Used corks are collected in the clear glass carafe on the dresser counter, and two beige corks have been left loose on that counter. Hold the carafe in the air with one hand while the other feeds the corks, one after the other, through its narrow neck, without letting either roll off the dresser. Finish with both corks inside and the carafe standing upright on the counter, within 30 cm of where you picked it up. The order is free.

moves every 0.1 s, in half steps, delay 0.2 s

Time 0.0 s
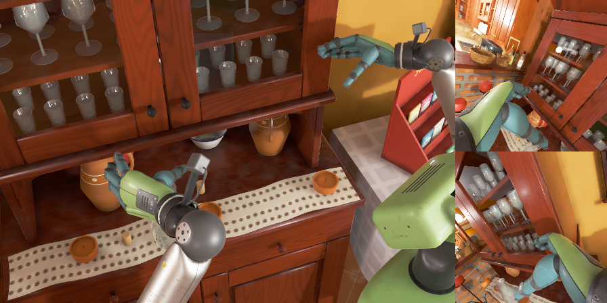C545 R557692511413539470461481590096t515488623i521606624m504606625r487607622l472604602e649753487 L462675417500541591598517493096t515512623i521394624m504394625r487393622l472396602e448727333

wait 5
Lr500503501
Li501500500m501500500r500525500l501510505
Li502500500m502500500r501555484l504540505
Li502500500r502557458l507562483
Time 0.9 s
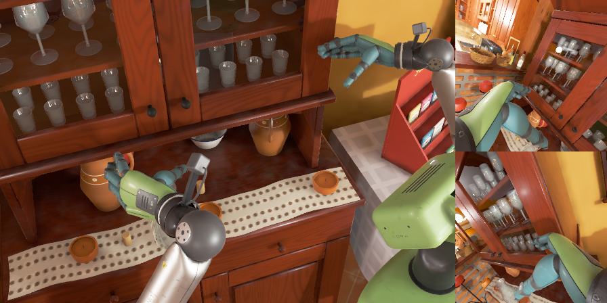C545 R557692511413539470461481590096t515488623i521606624m504606625r487607622l472604602e649753487 L462675417500541591598517493096t515512623i521394624m504394625r487394622l472396602e448727333

Lr502535448l506550456
Lr501512467l503522457
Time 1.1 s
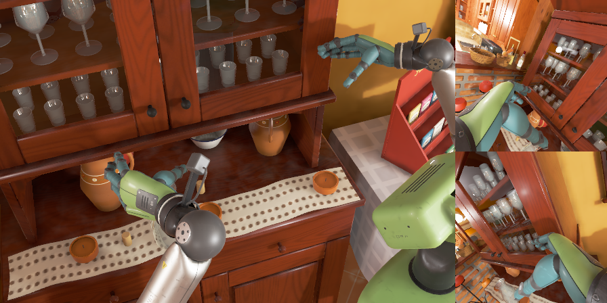C545 R557692511413539470461481590096t515488623i521606624m504606625r487607622l472604602e649753487 L462675417500541591598517493096t515512623i522395624m505394625r488425620l473412609e448727333

Lr501502489l500501478
Lr501500498l500499494
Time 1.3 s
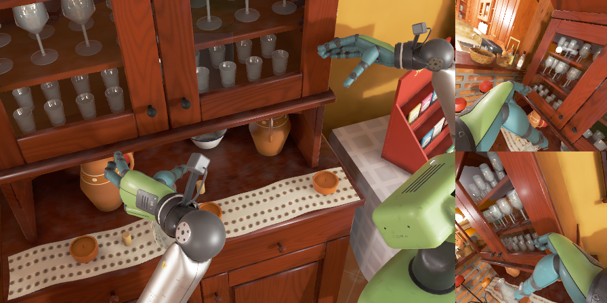C545 R557692511413539470461481590096t515488623i521606624m504606625r487607622l472604602e649753487 L462675417500541591598517493096t515512623i523395624m506394625r489459575l479463575e448727333

R497502499t500503501i500497501m500497500r500497500l500498501 L498502501t500497501i500506501m500503500r500499496l500499496
R491508495t500508501i500492501m500491500r500491500l500494503 L495512504t500491501i500512501m500509500
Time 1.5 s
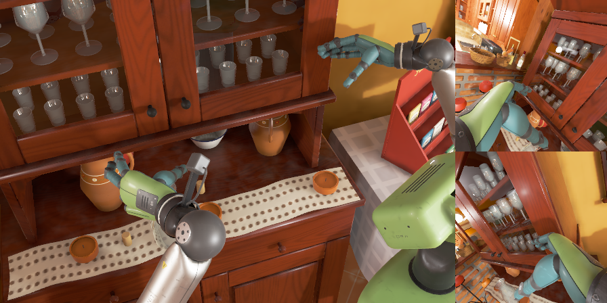C545 R557692511413539470461481590096t515488623i521606624m504606625r487607622l472604602e649753487 L462675417500541591598517493096t515512623i523394624m506394625r490461570l479461563e448727333

R480518487499500498500t500512501i500489501m500488500r500488500l500492504 L491526510497498499500t500488501i500514500m500512500
R465534477500502494500t500512500i500488500m500488500r500488500 L485544517495498498500t500488500i501512500m500512500
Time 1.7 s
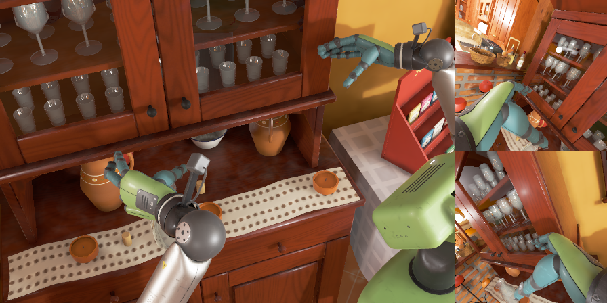C545 R557692510413539470461481590096t515490624i521604625m504604625r488604622l472603603e649754487 L461676417500541591598517493096t515510624i523399625m506396625r490460568l479461561e448728332

R451546470499502492500t500506501i500498500m500499500r500495500l500495502 L477560524495498498500t500489500i501512500m500512500
R438556462499502492500t501521500i500489501m500494500r500497500l500495502 L471578529494496496500t500487500i500513500m500512500
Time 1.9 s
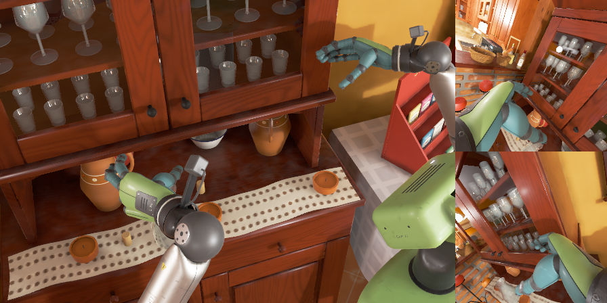C545 R555694509413539470461482590086t515496625i521597626m504598625r488598622l472599605e649754487 L461678418500542591598517493084t515503624i523407625m506403625r490460567l478461560e448729332

R429564457499502492500t500503500i500499500m500499500 L468590532492496497500t500486500i500512500m500512500
R428568454499504492500t501517499i500491500m500494500 L467594535492496497500t500488500i500505500m500512500
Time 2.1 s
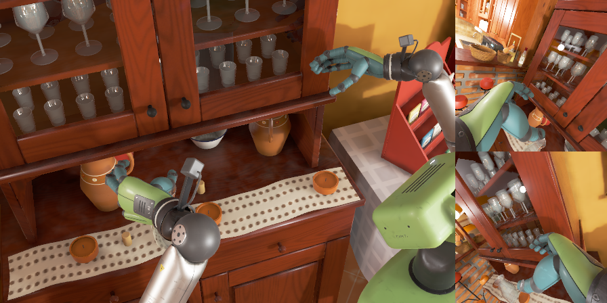C545 R550699506414542471461483591076t515502625i521592626m504593625r488592622l472595607e647756486 L458685421499544590599516493069t515496624i524414625m506410625r490460566l478461560e449732330

R428568454499504492500t499491499i500503499m500499500r500499500l501499501 L467594535492496497500t500497500i500503500m500505500e512536480
R426568454498502490500 L467596535490494496500t500498500m501504500e510532483
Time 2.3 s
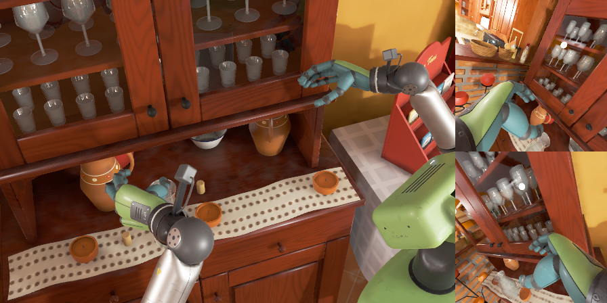C545 R542706502415545472461485591062t516513625i521587626m504591625r488591622l472592608e644758486 L455695424499546589599514494052t515488624i524423625m506418625r490460566l478461560e450737328

R426566456498502490500l501500500 L468594532490494496500t500501500m500501500
R428568454498502490500t500496500l500501500 L467594535492496497500t500495499i500503499m500503499r500500498l500500499
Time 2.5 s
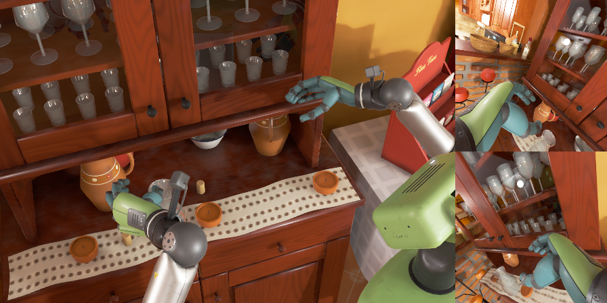C545 R532716495416548473463487592062t515511625i521587626m504589625r488591622l472592608e636763486 L450708429498550587599512495044t515483624i524425625m506424625r490460566l478461560e452743325

R428568455498504490500 L467594535492496497500t500498500i500501500m500501500r500500499l501500500
R424566461498504490500 L467594535492496497500t500497500i500501500m500502500
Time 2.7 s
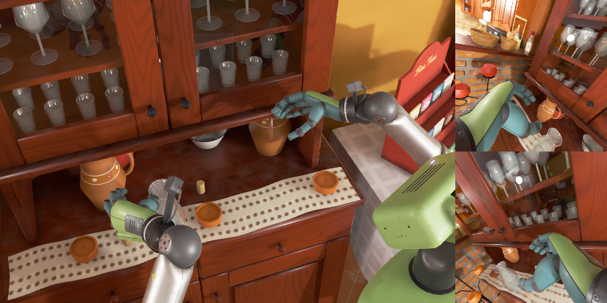C545 R526722492418550473463489592070t515505624i521589625m504589625r488591622l473590609e633764485 L448716432497552585599510497042t515483624i524426625m506425625r490460566l478461560e452745325

R420564467498502490500 L467596535491496495500t500493499i500503500m500504499r500500498l500500498e510532509
R416560478499502492500 L467594535491494495500t499500500i500499500m500499500r500500501l500501500e509530512
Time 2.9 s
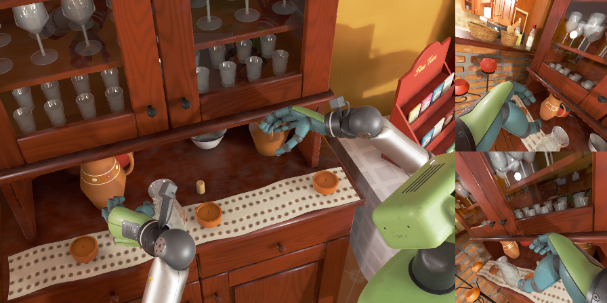C545 R516731486420553474464491593071t515504624i521590625m504590625r488591622l473592608e623769483 L443728437497555583600509498039t515480624i524427625m506426625r490460565l479461559e454752325

R413554492499504492500 L468594534492494497500t500502500r500500501l500500501
R409550504498504490500 L467594535492496497500m500498501
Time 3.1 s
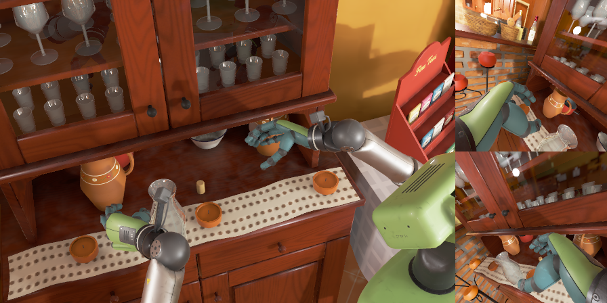C545 R509736483421555474464493593071t515504625i521590625m504590625r488591622l473592608e619771482 L440736440497557582600507499035t515478624i524428625m506428625r490460565l479461559e455753326

R403548511498502490500 L467596535492496497500
R402546513499502492500 L467594535490496497500
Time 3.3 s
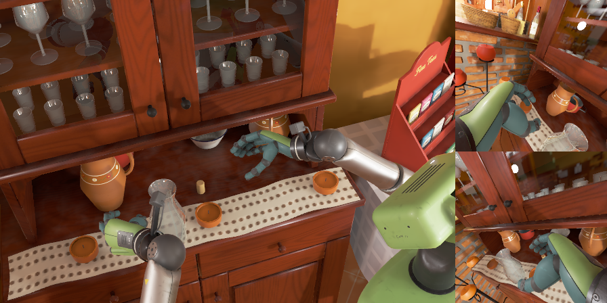C545 R500742482422558474465494593071t515504625i521590625m504590625r488591622l473592608e611772480 L437747443496560580600506501037t515479624i524427625m506427625r490460566l479461559e456757328

R405544514499504492500 L468592534490496497500e511526528
R415540513499504492500 L468594532491496495500e512524530
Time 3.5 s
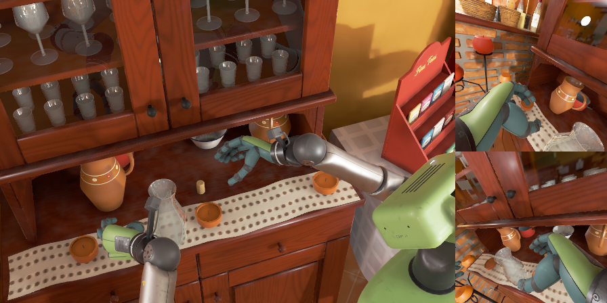C545 R487749483425561474465497594071t515504625i521590625m504590625r488591622l473592608e599772477 L432760448496563578600504502039t515480624i524426625m506426625r490460566l479461560e459763332

R429532511500504494500 L468590532493494494500e513524533
R450522509 L473580530494496496500
